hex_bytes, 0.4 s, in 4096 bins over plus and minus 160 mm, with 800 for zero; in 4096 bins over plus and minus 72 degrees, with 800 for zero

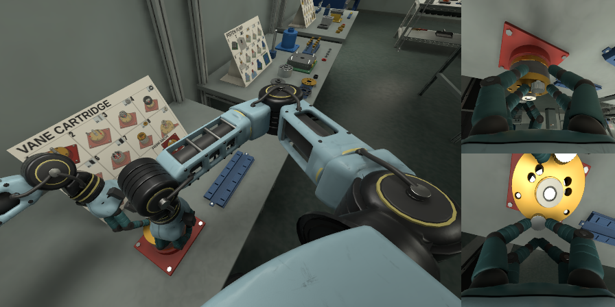R -122 460 139, 0 100 0, 20 0 98, 17, tips 19 -16 130, 19 17 130, -19 6 130, -19 -4 131. L -233 470 188, 46 89 -2, 5 -1 100, 28, tips 19 23 131, 19 -22 131, -19 -23 131, -19 22 132. Base. Camera 574, 0 76 65, 100 0 0

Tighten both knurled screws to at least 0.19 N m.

800800800800800800FA78008008008008008008008008008008008008057E97F97BB800776BED800800800800800800800800800800800800800800800
